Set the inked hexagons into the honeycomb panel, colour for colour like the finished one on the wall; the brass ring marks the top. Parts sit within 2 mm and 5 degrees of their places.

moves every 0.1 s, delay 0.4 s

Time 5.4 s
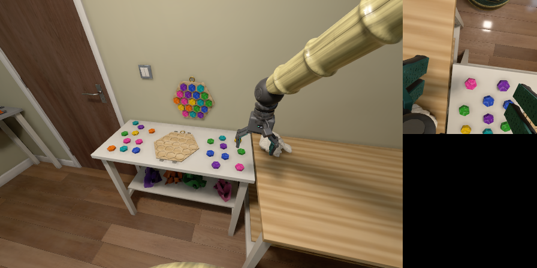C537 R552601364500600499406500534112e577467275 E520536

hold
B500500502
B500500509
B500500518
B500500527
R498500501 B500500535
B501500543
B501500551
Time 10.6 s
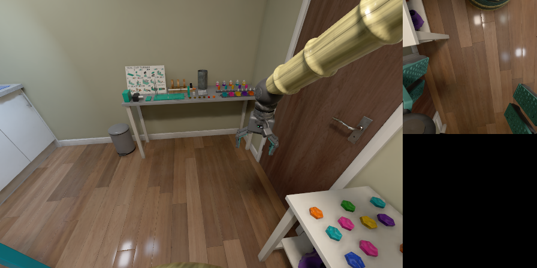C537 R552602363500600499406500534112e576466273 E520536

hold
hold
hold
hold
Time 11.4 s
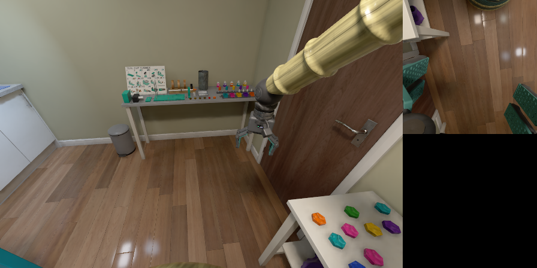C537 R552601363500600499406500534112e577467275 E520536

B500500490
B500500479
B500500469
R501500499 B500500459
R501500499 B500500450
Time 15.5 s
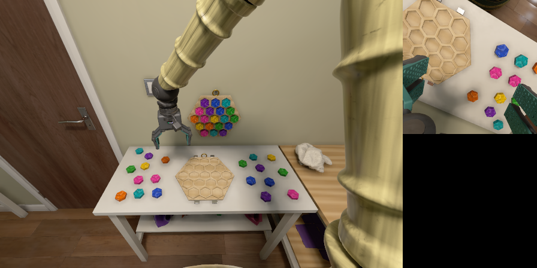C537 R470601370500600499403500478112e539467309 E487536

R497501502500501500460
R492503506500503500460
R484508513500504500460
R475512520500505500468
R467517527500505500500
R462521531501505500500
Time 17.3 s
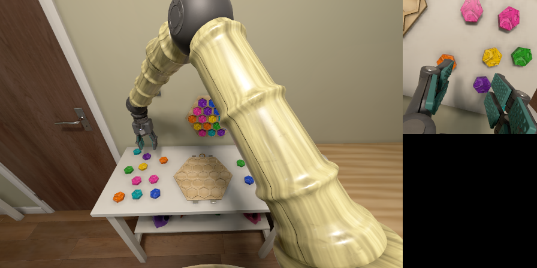C536 R429632402501600499400501499057e499503336 E487536

R492516506501504501500
R495509503501503501500e500510506
Re504504505
R501500501
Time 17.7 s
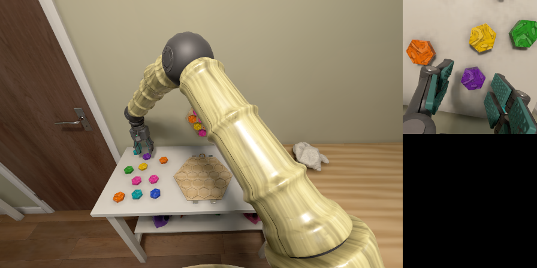C537 R420647410501600499400501507057e492520344 E487536

R500500500
hold
R500501500
R500505500
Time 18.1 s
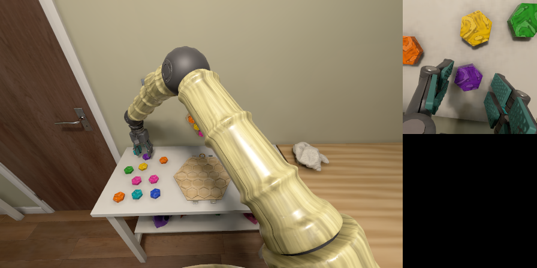C537 R417652412500600500401500511057e491525346 E487536

R500509501
R500512501
R500512501
R500509500
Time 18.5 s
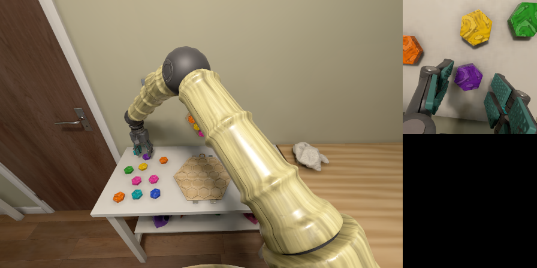C537 R418652412500600500401500511057e491525346 E487536

R500506500
R500504500
R500503500
hold
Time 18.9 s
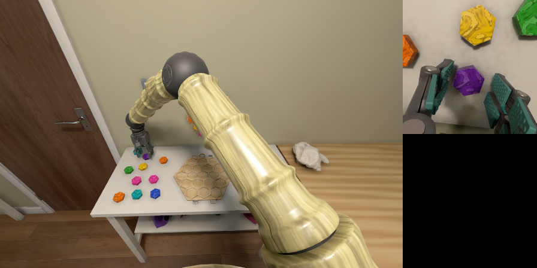C537 R417656412500600500401500511057e490528347 E487536

hold
R500500500500500500479
hold
hold
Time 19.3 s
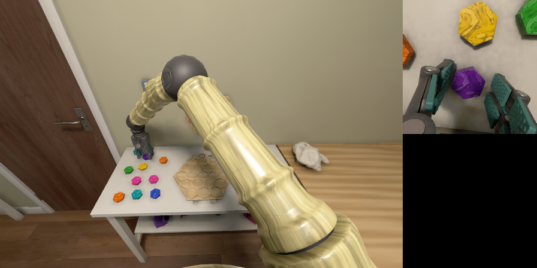C537 R417659413500600500401500511057e490530348 E487536

hold
hold
R500499499500500500492
hold
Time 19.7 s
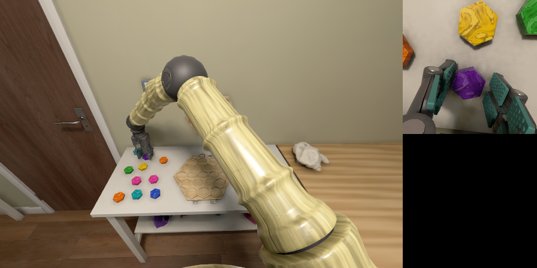C537 R417659413500600500401500511044e490530348 E487536

hold
hold
R500495500
R501490500
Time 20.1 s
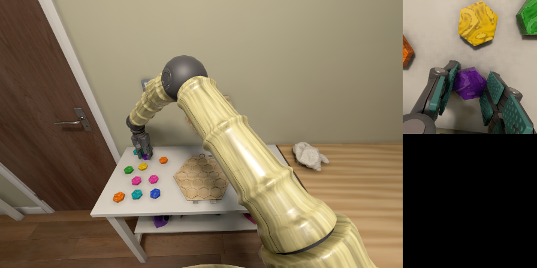C537 R417659412500600500401500511043e490530348 E487536

R503484500
R506481499500499500500
R515480498500498500500
R526482495500498500500
R538484493500498500500
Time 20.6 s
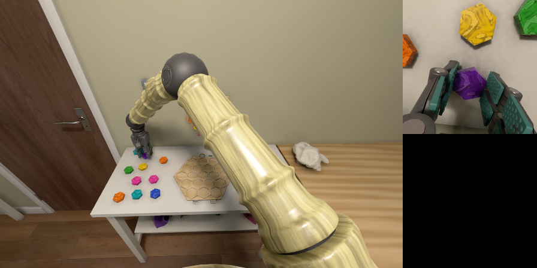C537 R418656412500600500401500511043e490528347 E487536

R547486493499497500500e535471500
R551492492499497499500e537475502
R551498492499498499500
R550500492500498500500
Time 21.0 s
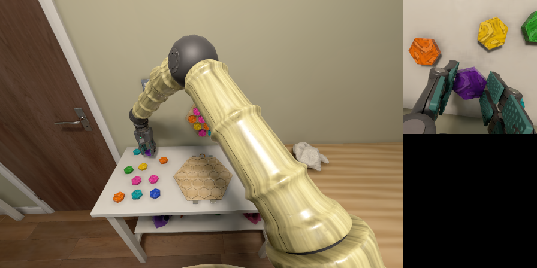C537 R426648411500600501400500509043e495520346 E487536

R551500492500497500500
R552500492500497499500
R551501492499498499500
R548503492499498499500e533489500
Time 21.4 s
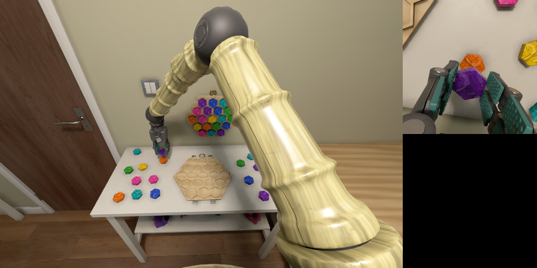C537 R448646408500600500400500505043e510508346 E487536

R545504492500498499500e531491501
R538505494500498500500e524494500
R529505495500497500500e518497501
R519506497
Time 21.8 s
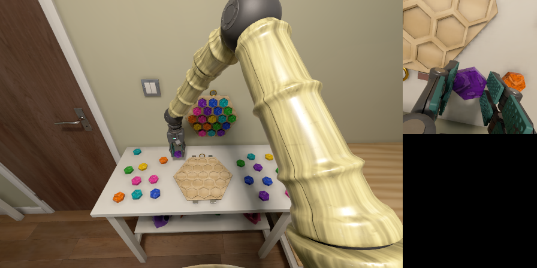C537 R470646404500600500400500501043e524500345 E487536

R511505498500499499500
R505503499
R501500500
hold
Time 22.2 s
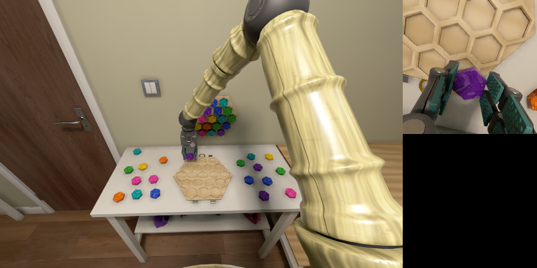C537 R485648402499600500400499497043e536498345 E487536

hold
R499504500
R499509501
R500512501
R500512501500499500500
